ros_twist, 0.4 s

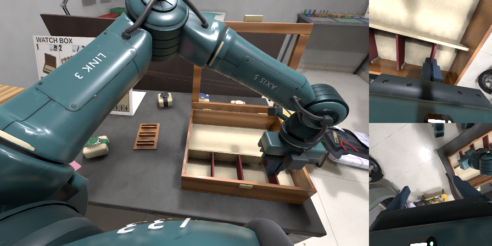R 386 -287 364, 0 0 -100, 0 100 0, 110. L 397 -82 67, 0 0 -100, 32 -95 0, 4. Base. Head 25 43. Camera 104 35 438, 66 31 -68, 42 -91 0

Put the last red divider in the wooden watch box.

right_twist: {linear: {x: 0.000, y: 0.000, z: 0.000}, angular: {x: 0.00, y: 0.00, z: 0.00}}
right_gripper: {position: 0.110}
left_twist: {linear: {x: 0.000, y: 0.000, z: -0.024}, angular: {x: 0.00, y: 0.00, z: 0.00}}
left_gripper: {position: 0.000}
cmd_vel: {linear: {x: 0.000, y: 0.000}, angular: {z: 0.000}}
head: {pan: 0.00, tilt: 0.00}
